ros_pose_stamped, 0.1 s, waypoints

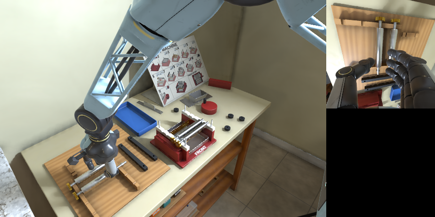R 751 323 97, 24 -4 -97, 96 -16 24, 32, tips 0 -29 176, 30 26 178, 0 27 178, -30 27 178. Base. Camera 274 587 697, 50 -64 -59, -80 -60 -3
pose: {position: {x: 0.7510, y: 0.3230, z: 0.0971}, orientation: {x: 0.758, y: 0.641, z: 0.079, w: 0.094}}
gripper: {position: 0.0323}
thumb: {thumb_x: 0.0000, thumb_y: -0.0288, thumb_z: 0.1757}
index: {index_x: 0.0303, index_y: 0.0263, index_z: 0.1783}
middle: {middle_x: 0.0000, middle_y: 0.0268, middle_z: 0.1777}
ring: {ring_x: -0.0303, ring_y: 0.0267, ring_z: 0.1781}
base: {forward: 0.0000, left: 0.0000, turn_left: 0.000}

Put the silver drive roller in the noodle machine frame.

pose: {position: {x: 0.7573, y: 0.3363, z: 0.0883}, orientation: {x: 0.756, y: 0.639, z: 0.093, w: 0.108}}
gripper: {position: 0.0321}
thumb: {thumb_x: 0.0000, thumb_y: -0.0295, thumb_z: 0.1759}
index: {index_x: 0.0303, index_y: 0.0269, index_z: 0.1782}
middle: {middle_x: 0.0000, middle_y: 0.0265, middle_z: 0.1786}
ring: {ring_x: -0.0303, ring_y: 0.0267, ring_z: 0.1780}
base: {forward: 0.0001, left: 0.0000, turn_left: 0.000}
